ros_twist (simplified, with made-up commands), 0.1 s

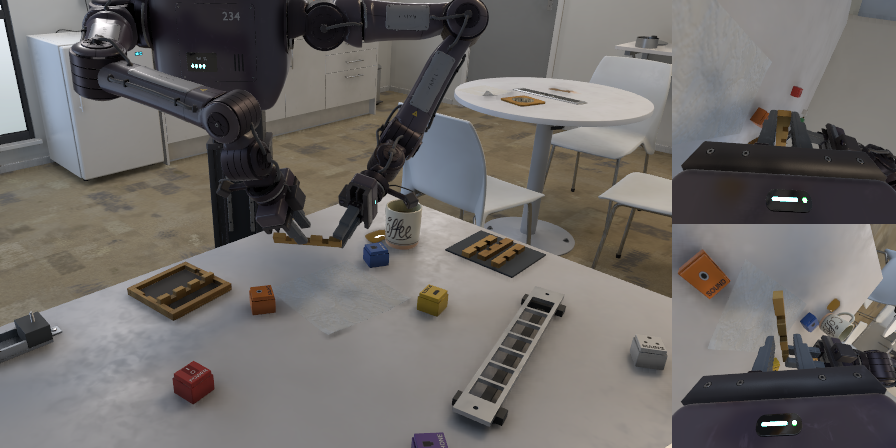R 413 190 148, -41 41 -81, -86 13 50, 26. L 401 264 129, 75 -46 -47, 49 -8 87, 19. Base. Camera 1435 242 640, -91 1 -42, 1 100 1

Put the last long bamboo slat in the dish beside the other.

right_twist: {linear: {x: -0.016, y: 0.024, z: -0.051}, angular: {x: 0.00, y: 0.00, z: 0.00}}
right_gripper: {position: 0.026}
left_twist: {linear: {x: 0.000, y: 0.000, z: 0.000}, angular: {x: 0.00, y: 0.00, z: 0.00}}
left_gripper: {position: 0.000}
cmd_vel: {linear: {x: 0.000, y: 0.000}, angular: {z: 0.00}}
